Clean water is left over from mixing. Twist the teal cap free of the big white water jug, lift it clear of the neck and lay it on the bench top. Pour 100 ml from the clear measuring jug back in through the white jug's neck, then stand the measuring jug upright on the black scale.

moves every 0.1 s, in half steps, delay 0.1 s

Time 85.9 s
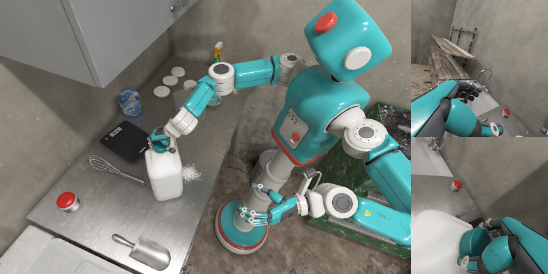C552 R475647353500600500401500513040t511506582i514555583m502557583r492555580l482551572e523607398 L531604294420526553555500583050t510499582i514439583m502439583r492439580l482439571e621602279

R504498506500440500500i500492499
R504498506500442500500t496515498
R504498506500442500500t495515498e499496518
R502498506500442500500
R502498506498442500500
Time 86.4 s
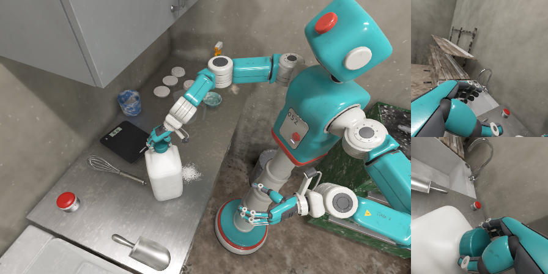C552 R476647353500600501409500459040t511506582i515554583m503557582r492555580l482551572e523606406 L531604294420526553555500583050t510499582i514439583m502439583r492439580l482439571e621602279

R502498506498442500500
R500498506500442500500
R500500506500440500500
R500500506500440500500
R500498506500442500500
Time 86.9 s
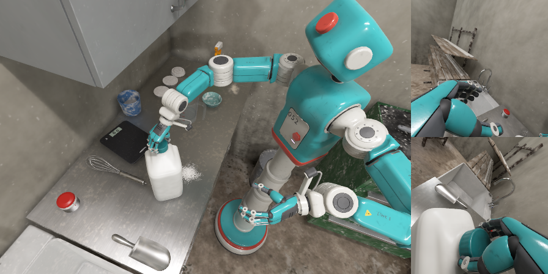C552 R477647353500600500444500417040t511505582i515554583m503557582r492555580l482551572e524608405 L532604294420526553555500583050t510499582i514439583m502439583r492439580l482439571e621602279

R498498504500442500500i499493500m500496500
R498500504500450500500
R498498504500462500500
R502500504500472500500e510482419
R506500504500484500500
